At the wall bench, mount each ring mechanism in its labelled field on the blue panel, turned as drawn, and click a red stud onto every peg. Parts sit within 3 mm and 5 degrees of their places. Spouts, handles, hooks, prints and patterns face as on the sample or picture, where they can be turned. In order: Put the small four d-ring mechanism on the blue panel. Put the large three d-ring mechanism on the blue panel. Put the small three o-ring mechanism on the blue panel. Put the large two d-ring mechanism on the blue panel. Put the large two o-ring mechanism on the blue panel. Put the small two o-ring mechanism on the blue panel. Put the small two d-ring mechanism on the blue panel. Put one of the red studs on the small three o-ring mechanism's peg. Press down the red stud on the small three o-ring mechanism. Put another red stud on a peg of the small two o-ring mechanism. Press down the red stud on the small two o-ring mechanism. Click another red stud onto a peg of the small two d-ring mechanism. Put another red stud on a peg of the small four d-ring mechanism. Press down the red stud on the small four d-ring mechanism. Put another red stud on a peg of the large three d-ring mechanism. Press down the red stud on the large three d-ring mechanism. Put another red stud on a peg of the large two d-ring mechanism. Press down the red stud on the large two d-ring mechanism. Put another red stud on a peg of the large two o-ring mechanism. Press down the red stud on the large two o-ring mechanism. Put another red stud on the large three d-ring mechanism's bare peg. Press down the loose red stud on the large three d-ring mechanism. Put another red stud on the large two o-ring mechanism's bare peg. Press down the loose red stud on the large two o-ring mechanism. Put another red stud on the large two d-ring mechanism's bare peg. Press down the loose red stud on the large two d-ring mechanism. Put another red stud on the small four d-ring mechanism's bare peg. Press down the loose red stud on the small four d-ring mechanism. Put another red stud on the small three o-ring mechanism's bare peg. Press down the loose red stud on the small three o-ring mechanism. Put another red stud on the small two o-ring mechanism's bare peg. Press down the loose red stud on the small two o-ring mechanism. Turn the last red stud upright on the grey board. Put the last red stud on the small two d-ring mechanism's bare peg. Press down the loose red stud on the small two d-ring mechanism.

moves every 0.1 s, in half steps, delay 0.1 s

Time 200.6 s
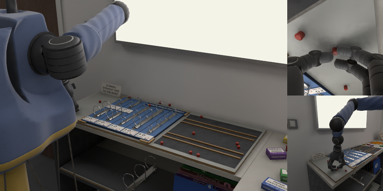C522 R400701706525596513455499589003t500485660i515513661m485508660e467561674

Rt500509495i500492496m500496497
Rm500497498
Ri500490496m500497499
R500498500t500509495i500489495
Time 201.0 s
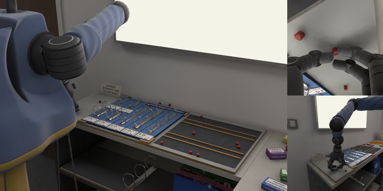C522 R400701706525596513455499589001t500486658i515513661m485505657e467561674

R510488503e505488497
R523478506i500488494m500499500
R547470512
R569466517500502500500
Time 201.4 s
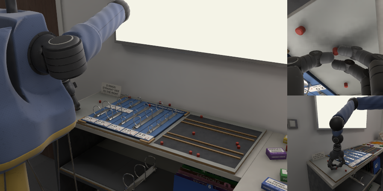C522 R403699707525596513455499589000t500487658i515514662m485503657e469558673

R585464522
R591466524500502500500e572470465
R592468526e569470463
R594466527500502500500e567474462
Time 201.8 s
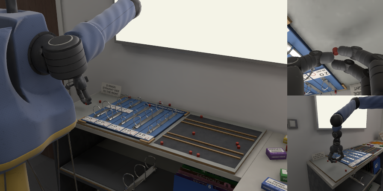C522 R421692712525596513456499590000t500487658i515514662m485503657e484552667

R595466528e565476460
R594468527500502500500t500508496i500487493m500499500e560478461
R594468527
R594466527501502498500
